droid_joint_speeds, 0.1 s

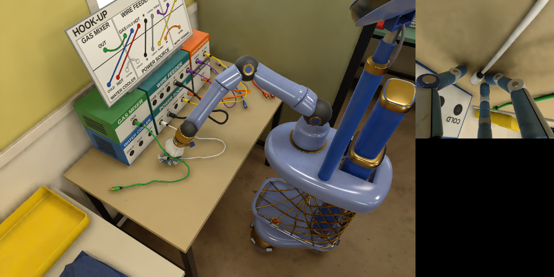R joints -11 56 37 90 -81 28 -23, 590 369 816, 45 26 -86, -49 87 0, 27, tips 0 -44 146, 8 5 145, -10 6 146. Torso joints 500. Base. Camera -32 928 1911, 36 -53 -76, -85 -52 -4

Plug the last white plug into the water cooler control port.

[0.00, 0.00, 0.00, 0.00, 0.00, 0.00, 0.00, 0.84, 0.000, 0.090, 0.000, -0.023, -0.013, -0.001, 0.056, -0.027, -0.018, 0.000, 0.000, 0.000, 0.00]
